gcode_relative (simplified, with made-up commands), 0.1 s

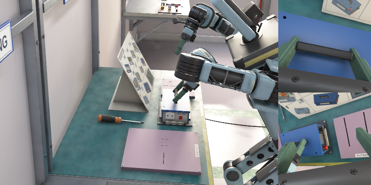R 433 -216 211, 42 34 -84, 0 -93 -37, 110. L 433 3 76, 61 0 -79, 0 -100 0, 90. Base. Camera 482 1750 877, 6 -91 -41, -100 -8 3

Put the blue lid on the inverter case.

T2 G91 G1 X0.0 Y0.0 Z0.0 A0.0 B0.0 C0.0 S103.8
